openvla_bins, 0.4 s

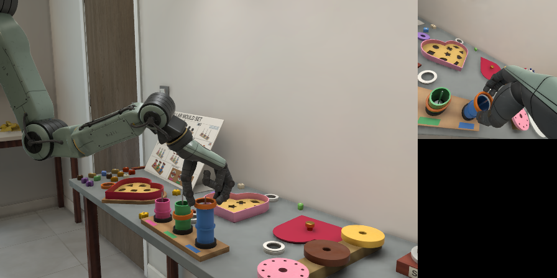R -10 151 988, -1 98 19, 94 -6 33, 51, tips 20 21 149, 31 91 150, 8 91 150, -13 51 67. Base. Camera 1262, -1 -98 -17

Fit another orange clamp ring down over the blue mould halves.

128 134 130 128 128 128 80 128 128 128 128 128 128 128 128 128 128 128 128 128 128 128
